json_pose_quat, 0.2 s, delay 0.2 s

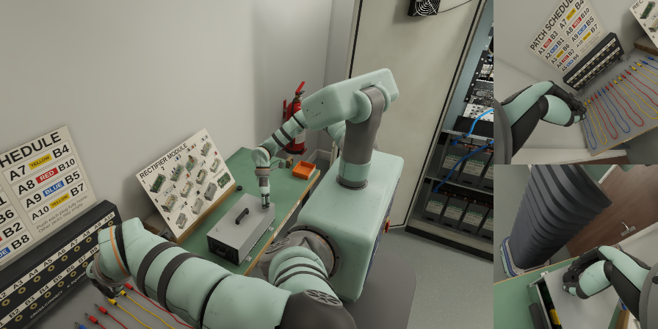R 361 -255 122, -1 -1 -100, -47 88 -1, 19, tips 12 23 104, 20 54 105, 5 55 105. L 300 440 464, 0 0 -100, -99 -17 0, 0, tips 13 -35 104, 20 -41 105, 5 -41 105. Base. Camera -121 598 995, 46 -69 -57, -85 -53 -4
{"right": {"position": [0.361, -0.255, 0.122], "rotation": [0.006, 0.242, -0.970, 0.004], "gripper": 0.019, "thumb": [0.012, 0.023, 0.104], "index": [0.020, 0.054, 0.105], "middle": [0.005, 0.055, 0.105]}, "left": {"position": [0.300, 0.440, 0.464], "rotation": [0.000, 0.765, -0.644, 0.001], "gripper": 0.000, "thumb": [0.013, -0.035, 0.104], "index": [0.020, -0.041, 0.105], "middle": [0.005, -0.041, 0.105]}, "base": [0.000, 0.000, 0.000]}

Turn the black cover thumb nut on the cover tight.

{"right": {"position": [0.360, -0.254, 0.120], "rotation": [0.006, -0.187, -0.982, 0.003], "gripper": 0.004, "thumb": [0.016, 0.048, 0.094], "index": [0.018, 0.042, 0.101], "middle": [0.005, 0.042, 0.100]}, "left": {"position": [0.299, 0.441, 0.463], "thumb": [0.013, -0.039, 0.103], "index": [0.020, -0.040, 0.105], "middle": [0.006, -0.040, 0.105]}}
